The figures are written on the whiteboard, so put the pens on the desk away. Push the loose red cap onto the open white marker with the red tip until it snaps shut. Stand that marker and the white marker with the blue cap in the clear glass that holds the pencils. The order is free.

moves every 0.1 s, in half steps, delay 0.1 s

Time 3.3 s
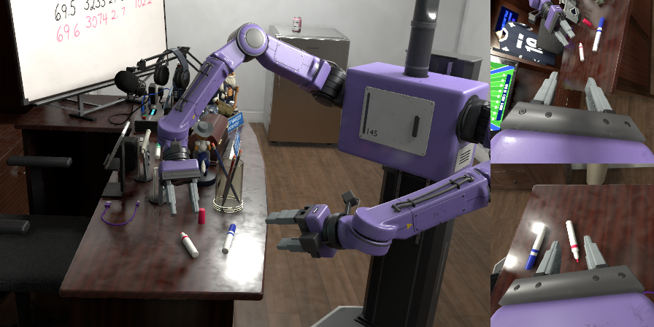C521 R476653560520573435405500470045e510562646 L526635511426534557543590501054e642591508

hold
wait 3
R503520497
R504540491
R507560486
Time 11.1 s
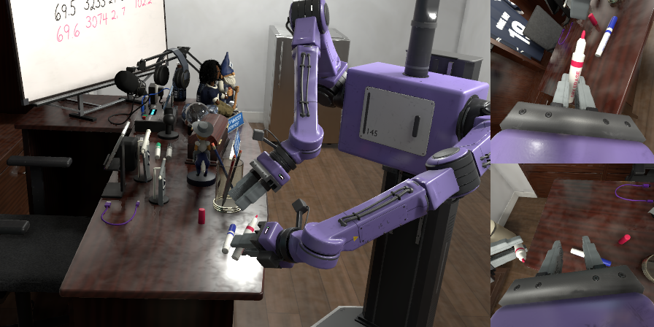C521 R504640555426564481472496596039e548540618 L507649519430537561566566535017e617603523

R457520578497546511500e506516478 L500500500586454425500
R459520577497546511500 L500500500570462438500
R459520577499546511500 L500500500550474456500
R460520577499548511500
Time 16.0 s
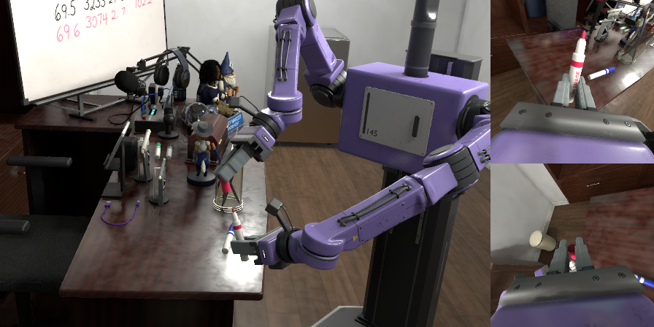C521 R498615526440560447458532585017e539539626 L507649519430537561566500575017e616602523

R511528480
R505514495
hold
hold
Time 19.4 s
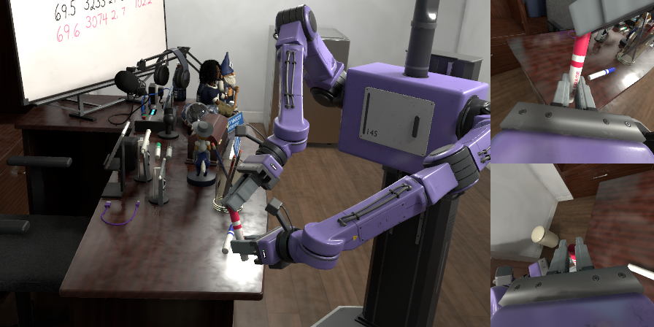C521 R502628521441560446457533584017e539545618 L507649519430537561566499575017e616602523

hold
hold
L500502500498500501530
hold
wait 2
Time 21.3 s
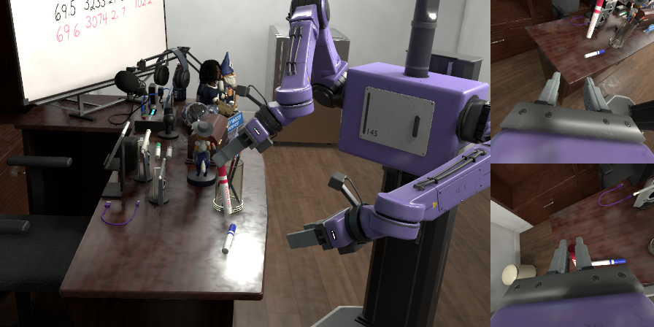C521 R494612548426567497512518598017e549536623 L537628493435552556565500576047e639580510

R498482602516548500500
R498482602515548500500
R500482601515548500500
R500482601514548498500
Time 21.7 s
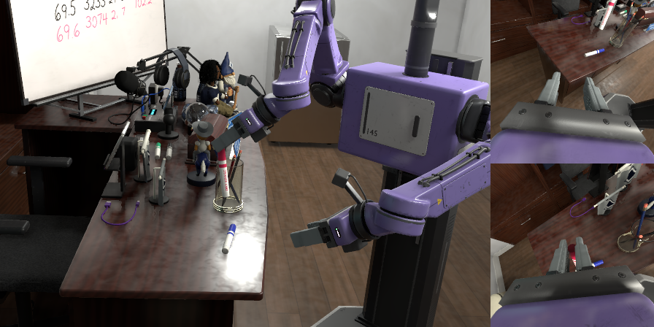C521 R494608567430566526542508590017e552533625 L538627493436553555565500576047e640580510

R502480601514546498500
R502482601514548498500
R502480601516548500500
R504480600516548500500e515496502
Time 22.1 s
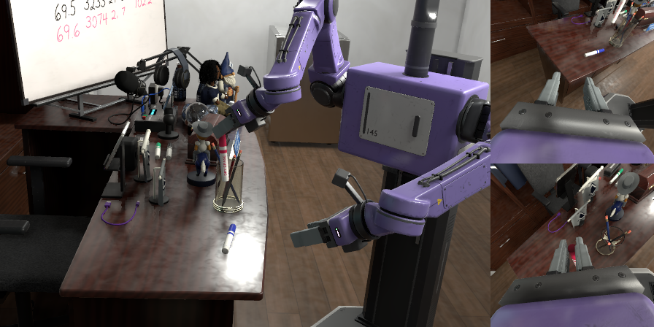C521 R494606581439565546562502579017e553532626 L538627493436553555565500576047e640580510

R503480598516546500500
R505480598515546500500
R505480598514548498500
R505482598514548498500
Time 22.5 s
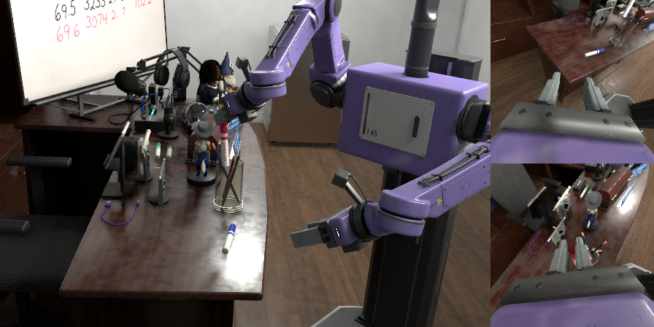C521 R495602600457560568582495556017e555531628 L538627493436553555565500576047e640580510

R505486598514548498500
R508500583515542500500
R508522562510530499500
R505530536506518500500
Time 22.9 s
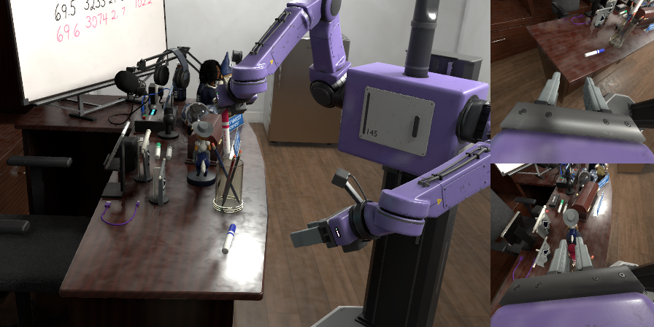C521 R496600615478554581594490532017e554531628 L538627493436553555565500576047e640580510

R505524517
hold
hold
R500500500
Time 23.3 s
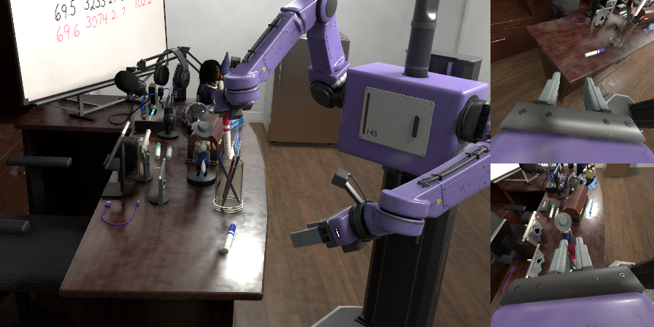C521 R497604618482553583596490527017e552532628 L538627493436553555565500576047e640580510

hold
R498504501
R502524501
R507550502
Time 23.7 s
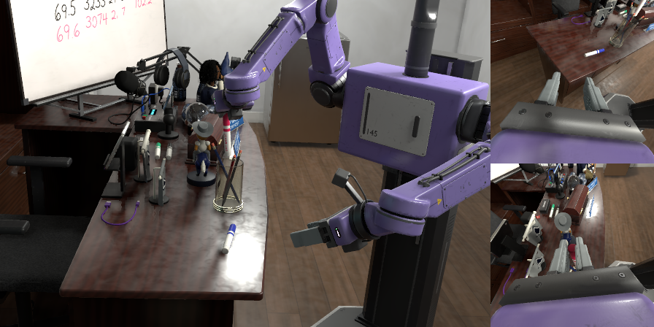C521 R497604618482553583596490527017e552532628 L538627493436553555565500576047e640580510

R509572502
R509584502498500501500e466524482
R509590502e465528478
R509590502
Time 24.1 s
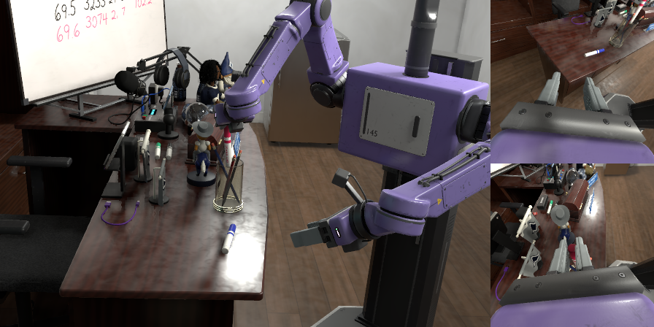C521 R498616619482553583596490527017e546536625 L538627493436553555565500576047e640580510

R509588502
R509584502
R507568502
R506550500499500498510
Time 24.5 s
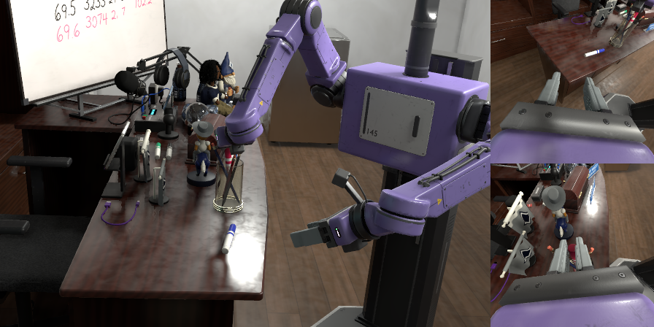C521 R499631619482553583596491527017e540542621 L538627493436553555565500576047e640580510

R504526501499500498506
hold
L500500500
R498502501
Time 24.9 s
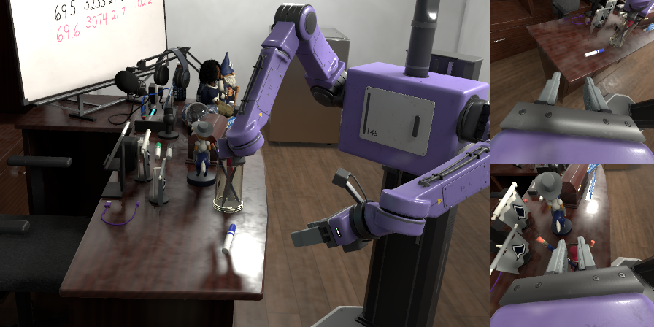C521 R500636619482553583596490527023e539543621 L538627493436553555565500576047e640580510

hold
hold
R498474501
R493446498498502501500
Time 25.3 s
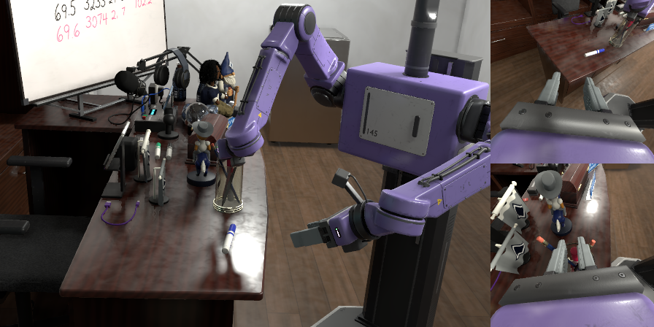C521 R500636619482553583596490527023e539543621 L538627493436553555565500576047e640580510

R492412492490504501500
R491396482484508500500
R495404450477510500500
R500424413475510500500
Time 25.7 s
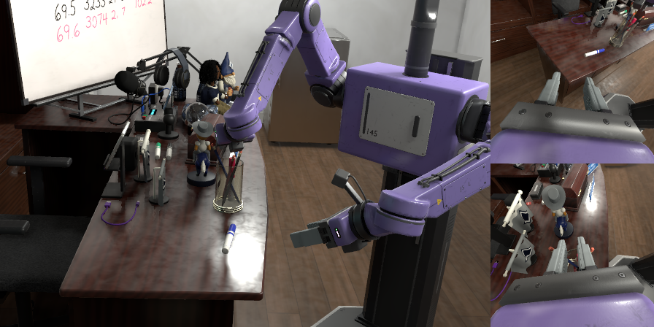C521 R498622617484558580596491525023e544536627 L538627493436553555565500576047e640580510

R502452382473510501500
R506476366473510501503
R507504362473512499500
R507528364473512499504e484558438
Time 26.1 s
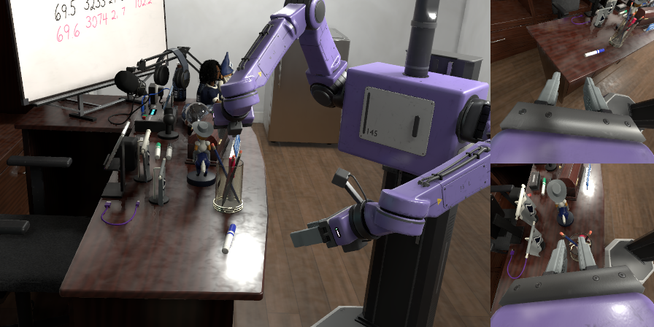C521 R499614598489570571598495520026e544539622 L538627492436553555565500576047e640580510

R507554370473512499500
R506572376473512501505
R508588384473510501500
R507598393473510501505
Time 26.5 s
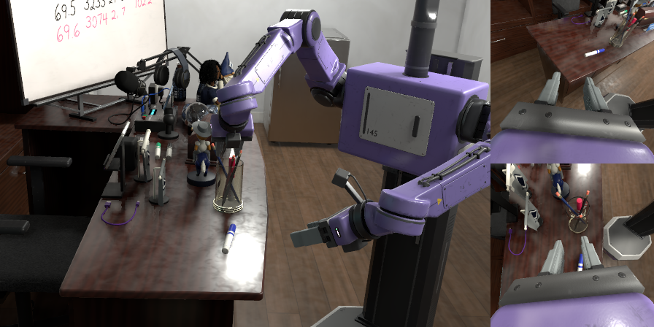C521 R500622576494580560599498513035e540551612 L538627492436553555565500576047e640580510

R506606399473510499500
R505608403473510499504
R504606408473510501500
R505600416475510500500
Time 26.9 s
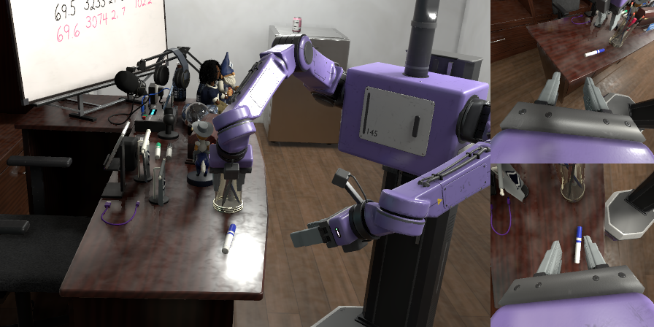C521 R501639559497588548600499508044e536567604 L538627493436553555565500576047e640580510

R505582432480508501500
R502560452486506502500
R501536473
R501516487496500501503
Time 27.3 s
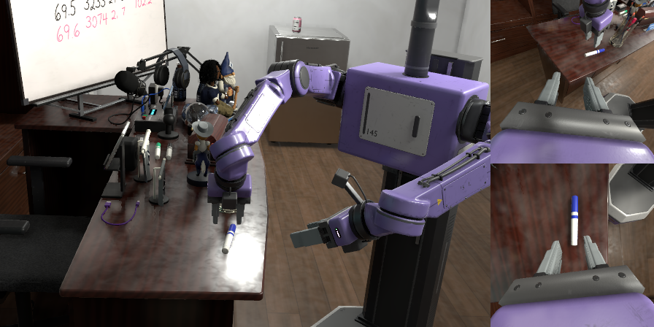C521 R502652548499592539600500503044e536579600 L538627492436553555565500576047e640580510

hold
R499502498
hold
hold
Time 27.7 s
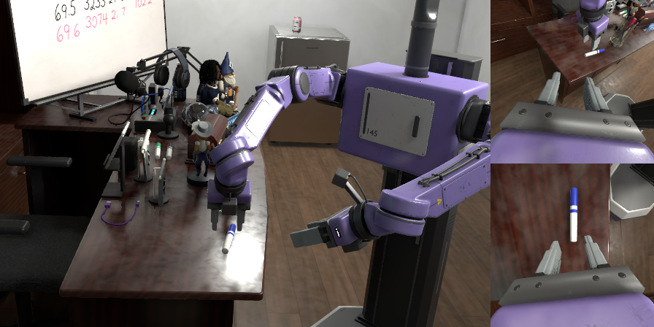C521 R502653547498593538600500504047e536580600 L538627493436553555565500576047e640580510

hold
hold
R501522504
R502544506
R500566508
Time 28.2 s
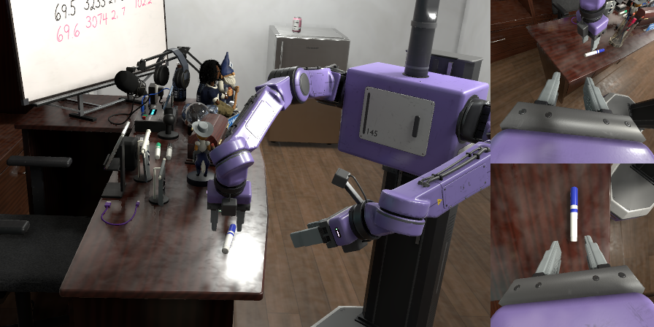C521 R502655547498593538600500504047e536581600 L538627493436553555565500576047e640580510

R498574509
R499572511
R500560508
R502538506
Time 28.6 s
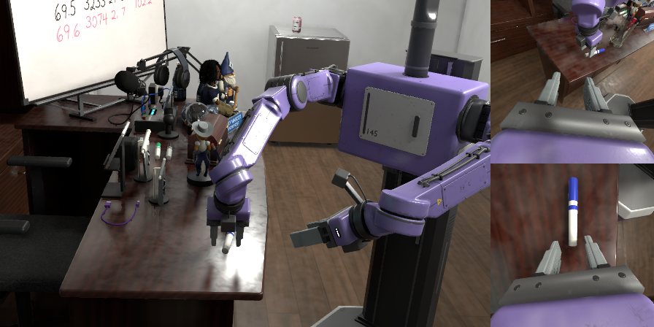C521 R501666549499592538600500504047e534587600 L538627492436553555565500576047e640580510

R501518502
hold
hold
hold
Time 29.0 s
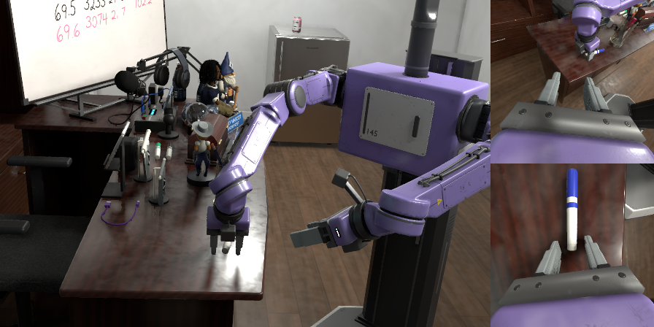C521 R502670549498593538600500504047e534589600 L538627492436553555565500576047e640580510

R500500500498500501460
R500500500498500501460
R500500500500500500462
hold
hold
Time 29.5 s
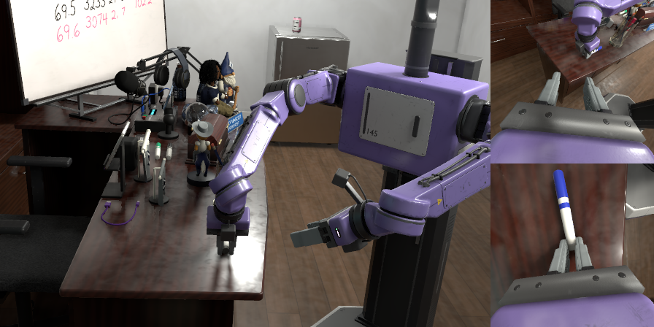C521 R502670549498593537600500504016e534588600 L538627493436553555565500576047e640580510

hold
R500490500497498497500
R499472498492494492500
R501446496484488488500e482428526
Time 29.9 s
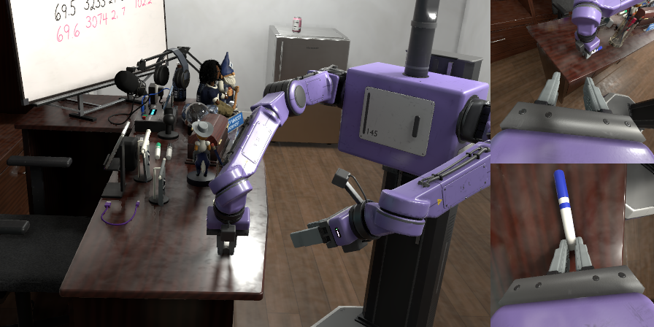C521 R502669549499593537600499504016e533586601 L538627492436553555565500576047e640580510

R503420495477480483500e475404538
R505402497472476479500e470396551
R506394498469474477500
R507392502469474475500
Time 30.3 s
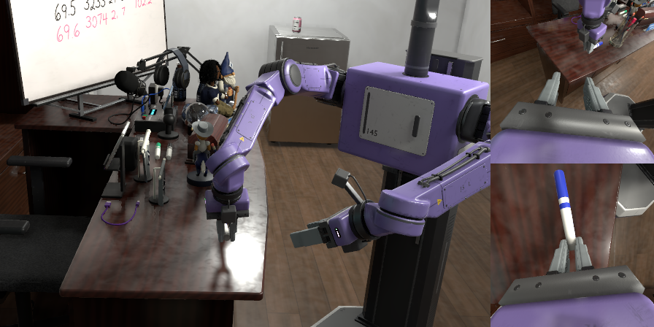C521 R502656548505597524598491516016e529570608 L538627492436553556565500576047e640580510

R506394509469474475500
R507398517471474475500
R507400525471474475500
R507400533471474475500
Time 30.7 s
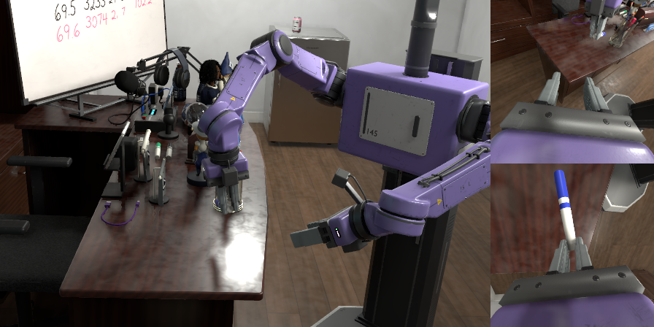C521 R503639550516598508593482534016e523558622 L538627492436553556565500576047e640580510

R508402539469474475500
R510402545469474477500
R509404549469474477500
R510404551471474475500
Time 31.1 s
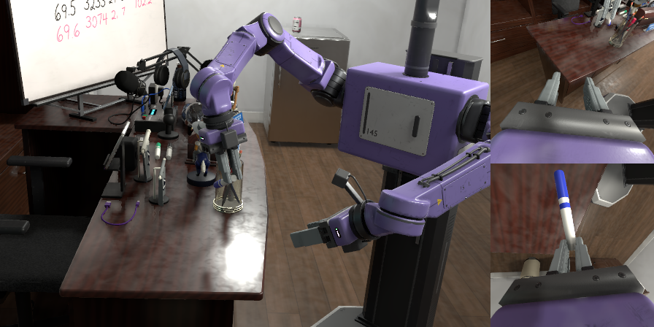C521 R504622556529595493583478551016e518551639 L538627493436553556565500576047e640580510

R508406554471472475500
R509410556471472475500
R510414560471472475500
R511418563471474475500e490504577
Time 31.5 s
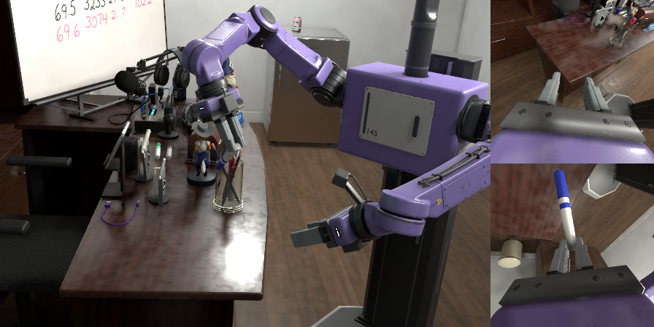C521 R506606565544588482571478567016e515551654 L538627492436553555565500576047e640580510

R509422566471474475500
R508432568471474475500
R509440572471474475500
R508450578471474475500
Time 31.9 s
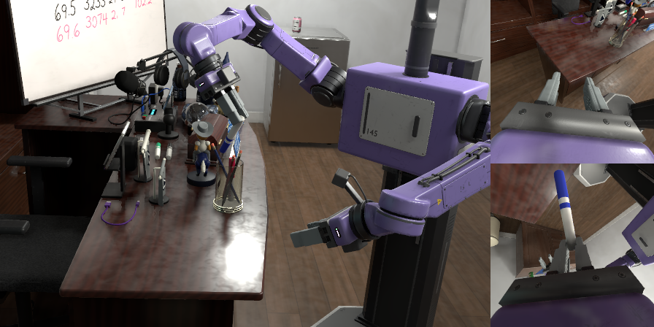C521 R507595575557578476558482579016e513552663 L538627493436553555565500576047e640580510

R510460584469472475500
R510476591469472477500
R509492597471472477500
R508508601471474477500
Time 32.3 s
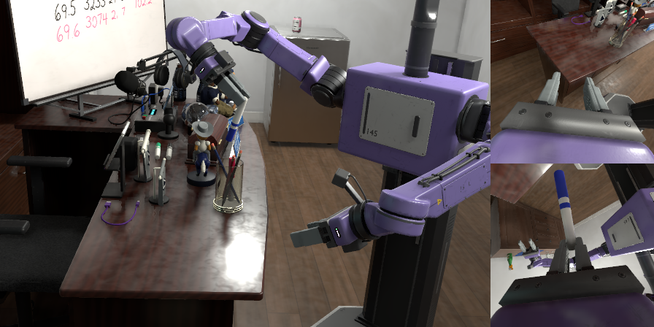C521 R509587591573563472541493591016e511560680 L538627493436553555565500576047e640580510

R507520606471474475500
R505540596473476476500
R502566576480480480500
R498582548489486489500
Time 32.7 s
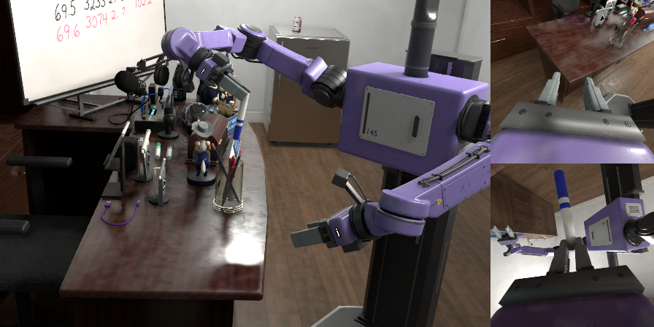C521 R510589606583549473529503596016e511570690 L538627493436553555565500576047e640580510

R497582521
R496564507498496499500
R498538501
R500516500500500500500
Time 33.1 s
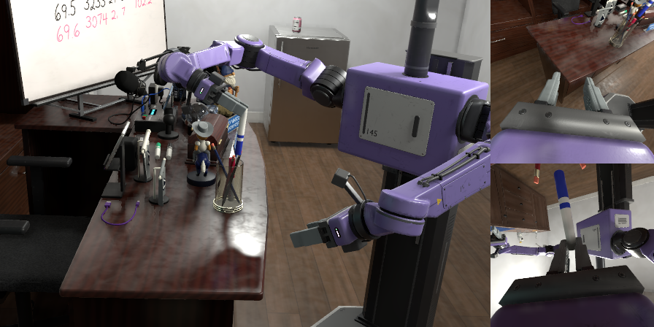C521 R510603612587543476523507597016e510577693 L538627492436553555565500576047e640580510

R500504500
hold
hold
R498522499
R497548497499500498500
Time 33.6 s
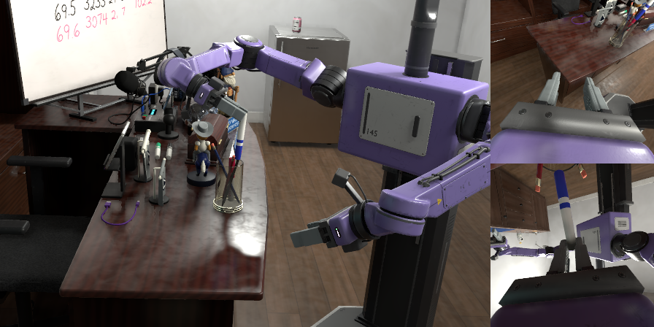C521 R510604612587543476523507597016e510577693 L538627493436553555565500576047e640580510

R495572497
R493582496
R493586496
R493588496
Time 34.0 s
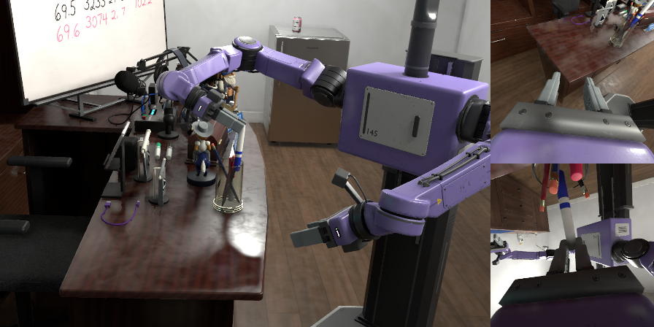C521 R509616611587542476523507597016e509578691 L538627493436553555565500576047e640580510

R495584495
R495578497
R495562497
R496546499501500502510
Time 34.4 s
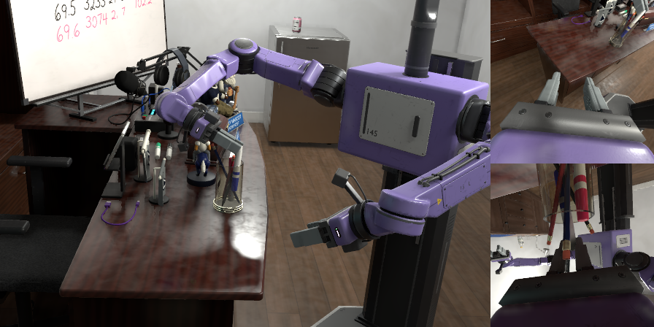C521 R508630610587542476523507597016e507579687 L538627493436553555565500576047e640580510

R498526499501500502506
hold
hold
hold
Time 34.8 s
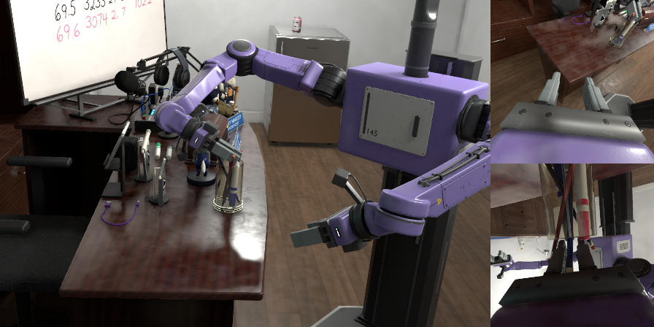C521 R508634610587543476523507597022e506580685 L538627493436553555565500576047e640580510

hold
R498504501500500500500
hold
hold
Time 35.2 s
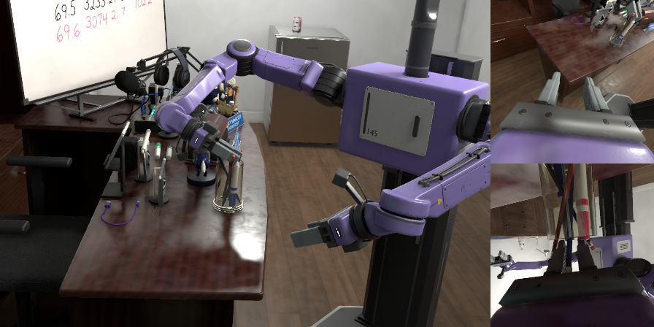C521 R508634610587542476523507597022e506580685 L538627493436553555565500576047e640580510

hold
R501482502
R503458503501500502504
R503426505
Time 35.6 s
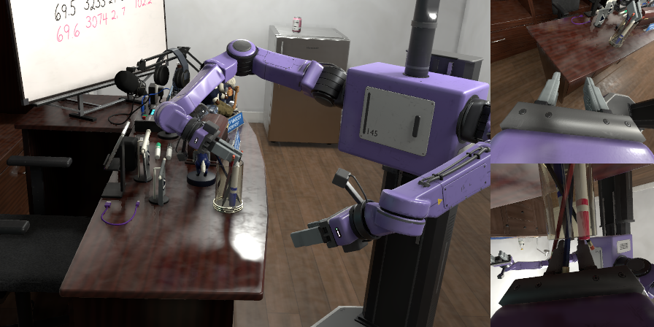C521 R508633610587543476523507597022e507579686 L538627493436553555565500576047e640580510

R500410508500500500532
R483404513
R465406516499500498515
R456422514
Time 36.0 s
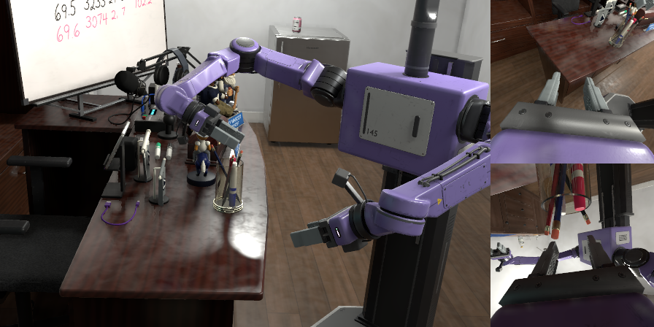C521 R507620611587543476523507597056e508578690 L538627493436553555565500576047e640580510

R464442512
R479466508
hold
hold
